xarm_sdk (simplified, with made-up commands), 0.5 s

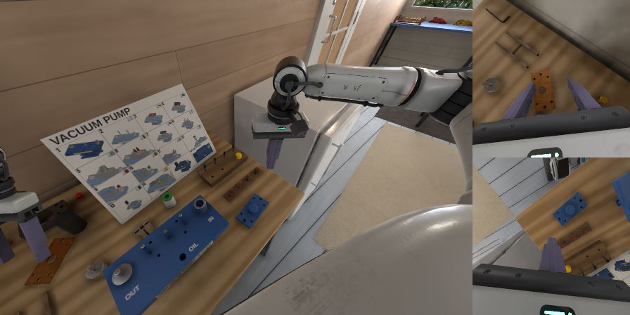R 418 -278 919, 0 0 -100, 38 92 0, 0. L 477 395 832, -43 18 -88, 39 92 0, 78. Base. Camera 143 -34 1310, 63 -29 -72, -42 -91 0
right.set_servo_cartesian([417.9, -278.5, 918.6, 179.7, 0.0, 157.6])
right.set_gripper_position(0)
left.set_servo_cartesian([477.2, 394.6, 831.6, 179.9, -28.0, 157.2])
left.set_gripper_position(519)
base.move(0.0, 0.0, 0.0)

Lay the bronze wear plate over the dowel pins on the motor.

right.set_servo_cartesian([417.9, -278.4, 918.5, 179.7, 0.0, 157.6])
right.set_gripper_position(2)
left.set_servo_cartesian([480.1, 369.4, 824.0, 179.9, -28.0, 158.2])
base.move(-0.2, 0.0, 0.0)
